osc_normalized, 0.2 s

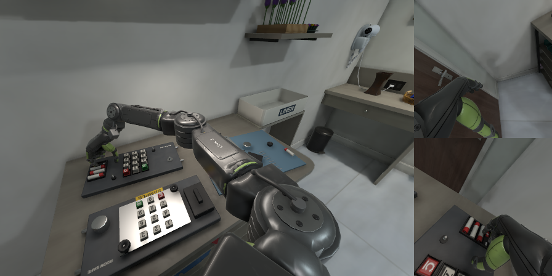R 663 -193 45, 1 2 -100, 54 84 2, 37, tips 15 10 124, 15 82 125, 6 43 74, -10 41 66, -21 39 59. L 384 445 226, 0 0 -100, -100 0 0, 96, tips 15 12 123, 21 -106 124, 4 -106 125, -13 -107 122, -28 -104 102. Base. Head -54 35. Camera 70 -70 477, 48 -66 -57, -81 -58 0

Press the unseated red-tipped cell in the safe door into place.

[0.001, -0.001, -0.002, 0.000, 0.000, 0.000, 0.21, 0.000, 0.000, 0.000, 0.000, 0.000, 0.000, 0.000, 0.000, 0.000, 0.000, 0.000, 0.000, 0.000, 0.000, 0.000, 0.000, 0.000, 0.000, 0.000, 0.000, 0.000, -1.00, 0.000, 0.000, 0.000, 0.000, 0.000, 0.000, 0.000, 0.000, 0.000, 0.000, 0.000, 0.000, 0.000, 0.000, 0.000, 0.000, 0.000, 0.000, 0.000, 0.000]
